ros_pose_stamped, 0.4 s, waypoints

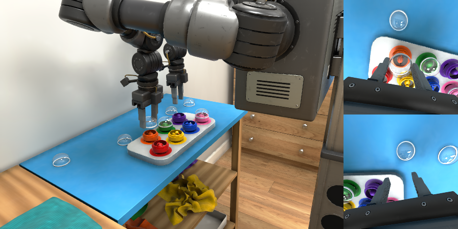R 526 -163 83, -1 0 -100, 17 -99 -1, 52. L 471 106 96, 9 0 -100, 0 -100 0, 53. Base. Camera -100 757 475, 54 -75 -39, -82 -56 -6
right_pose: {position: {x: 0.5258, y: -0.1631, z: 0.0826}, orientation: {x: -0.996, y: -0.086, z: 0.006, w: 0.002}}
right_gripper: {position: 0.0518}
left_pose: {position: {x: 0.4708, y: 0.1060, z: 0.0963}, orientation: {x: 0.999, y: 0.000, z: 0.043, w: 0.000}}
left_gripper: {position: 0.0531}
base: {forward: 0.0000, left: 0.0000, turn_left: 0.000}

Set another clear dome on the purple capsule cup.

right_pose: {position: {x: 0.5779, y: -0.1795, z: 0.0662}, orientation: {x: -1.000, y: 0.001, z: 0.000, w: -0.002}}
right_gripper: {position: 0.0702}
left_pose: {position: {x: 0.4702, y: 0.1062, z: 0.0967}, orientation: {x: 0.999, y: 0.000, z: 0.043, w: 0.001}}
left_gripper: {position: 0.0503}
